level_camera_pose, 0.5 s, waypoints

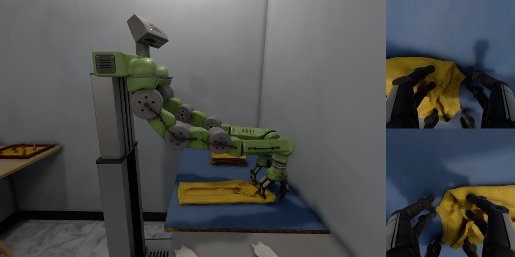R 370 538 834, -12 99 7, -99 -12 -1, 61, tips 18 -39 146, 18 38 147, -18 39 146, -18 -38 146. L 368 539 962, -12 99 -7, 99 12 1, 61, tips 18 39 147, 18 -39 147, -18 -39 146, -18 39 147. Base. Camera 563, 0 24 97, 100 1 0
R593635458488599507401488499061t500500500i500500500m500500500r500500500 L592635491488599493599512501061t500500500i500500500m500500500r500500500 B500500500

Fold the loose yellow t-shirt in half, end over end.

R592637459488599507401488499062m500501500 L592636491488599493599512501062
